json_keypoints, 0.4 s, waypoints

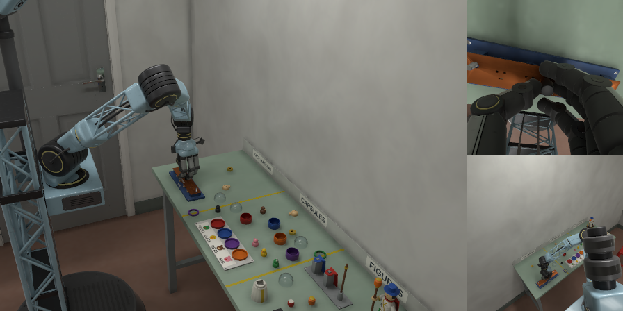R 563 83 60, -1 -5 -100, 19 -98 5, 14, tips 0 -17 176, 30 1 175, 0 21 179, -30 -1 176. Base. Camera 14 -1658 1138, 36 80 -47, 92 -40 2
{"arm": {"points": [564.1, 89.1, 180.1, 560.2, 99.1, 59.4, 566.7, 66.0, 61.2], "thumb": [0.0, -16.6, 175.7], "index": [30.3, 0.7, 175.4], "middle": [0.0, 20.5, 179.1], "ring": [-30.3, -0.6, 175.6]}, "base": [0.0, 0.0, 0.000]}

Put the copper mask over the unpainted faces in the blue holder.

{"arm": {"points": [564.3, 89.2, 181.4, 559.5, 103.6, 60.5, 567.8, 61.6, 62.7], "thumb": [0.0, -23.2, 175.1], "index": [30.3, 7.6, 175.9], "middle": [0.0, 26.3, 178.5], "ring": [-30.3, 6.4, 176.1]}, "base": [-0.4, 0.0, 0.000]}
